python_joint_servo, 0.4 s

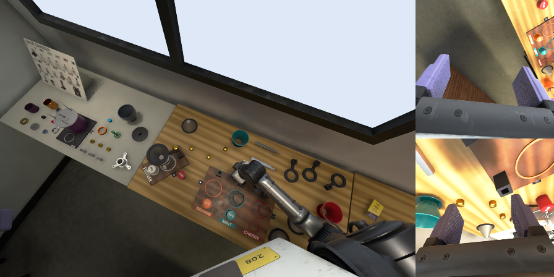R joints -19 20 -18 113 15 -72 -3, 293 -199 147, 24 17 -96, -45 89 5, 71. L joints 9 90 11 133 104 -105 45, 314 410 622, 0 0 -100, 0 -100 0, 94. Torso joints 639. Base. Head -20 69. Camera 213 -19 962, 34 -12 -93, -34 -94 0
right.servo_j([-0.336, 0.341, -0.308, 1.981, 0.265, -1.260, -0.060])
right.gripper.move(0.071)
left.servo_j([0.150, 1.566, 0.199, 2.320, 1.810, -1.827, 0.781])
left.gripper.move(0.094)
torso.move(0.639)
base.move(0.000, 0.000, 0.000)
head.move(-0.349, 1.200)

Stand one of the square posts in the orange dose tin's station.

right.servo_j([-0.434, 0.255, -0.024, 1.970, 0.375, -1.226, -0.361])
left.servo_j([0.150, 1.563, 0.199, 2.321, 1.809, -1.829, 0.782])
head.move(-0.348, 1.200)
